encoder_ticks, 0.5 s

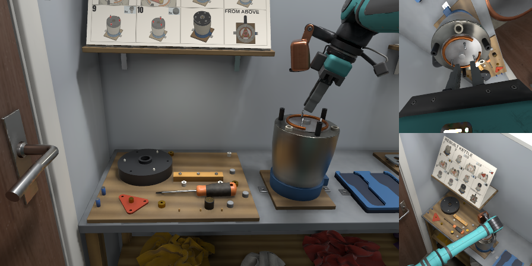R joints -2 -19 112 20 85 -85, 468 86 245, 2 34 -94, -100 7 0, 22. Base. Camera -226 185 451, 89 22 -41, 25 -97 3
2030,1833,3317,2272,3021,1076,22,0,0,2048

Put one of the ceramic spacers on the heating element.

1892,1752,3399,2265,2886,1378,26,0,0,2048
